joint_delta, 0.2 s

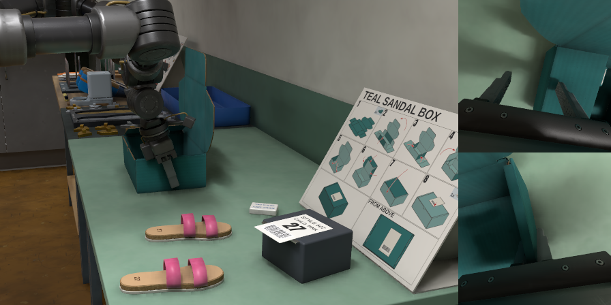R joints 94 2 -115 92 -67 -14 7, 552 -46 24, 30 -3 -95, -12 -99 0, 9. L joints 103 32 -111 106 -65 -11 -24, 586 222 116, 34 -4 -94, -11 -99 1, 79. Torso joints 696. Base. Camera 152 -1279 463, 39 88 -27, 91 -40 1

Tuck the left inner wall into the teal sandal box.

R496496491505505470504491 L484450500484499485538501 B500500500
